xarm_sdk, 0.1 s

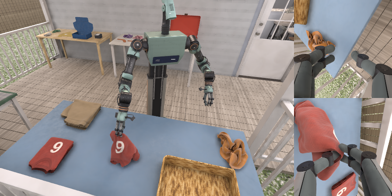R 653 -448 996, 51 -27 -82, 72 -38 58, 0, tips 0 -15 143, 12 -1 145, -12 -1 144. L 440 279 962, 58 -18 -80, -81 0 -59, 32, tips 0 25 145, 12 -24 147, -12 -24 147. Base. Camera 1324 -424 1761, -79 17 -59, 21 98 1
right.set_servo_cartesian([652.5, -447.5, 996.1, 144.8, 0.0, 62.5])
right.set_gripper_position(0)
right.move_thumb(0.0, -14.7, 143.3)
right.move_index(11.5, -1.1, 145.2)
right.move_middle(-11.5, -1.3, 144.5)
left.set_servo_cartesian([440.0, 278.9, 961.5, -143.7, -8.3, -96.0])
left.set_gripper_position(213)
left.move_thumb(0.0, 24.7, 145.3)
left.move_index(11.5, -23.9, 146.8)
left.move_middle(-11.5, -24.2, 146.9)
base.move(0.0, 0.0, 0.0)

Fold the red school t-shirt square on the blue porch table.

right.set_servo_cartesian([628.3, -437.7, 980.1, 144.3, 0.0, 62.5])
right.move_thumb(0.0, 13.4, 127.1)
right.move_index(11.5, -24.0, 130.4)
right.move_middle(-11.5, -22.4, 131.1)
left.set_servo_cartesian([440.0, 279.0, 961.5, -143.7, -8.4, -96.0])
left.set_gripper_position(215)
left.move_thumb(0.0, 25.1, 146.0)
left.move_index(11.5, -23.9, 147.0)
left.move_middle(-11.5, -24.0, 147.1)
base.move(0.1, 0.0, 0.0)
